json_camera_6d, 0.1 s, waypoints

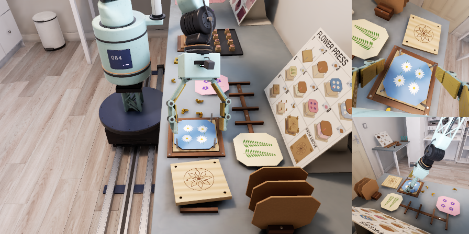R 76 39 897, 2 99 10, -97 4 -23, 152. Base. Camera 674, -4 -75 -65
{"arm": {"position": [0.076, 0.039, 0.897], "rotation": [0.229, 0.096, -0.969, -0.973, 0.043, -0.226], "gripper": 0.152}, "base": [0.000, 0.000, 0.000]}

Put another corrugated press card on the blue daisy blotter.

{"arm": {"position": [0.086, 0.036, 0.885], "rotation": [0.387, 0.066, -0.920, -0.922, 0.041, -0.385], "gripper": 0.152}, "base": [0.000, 0.000, 0.000]}
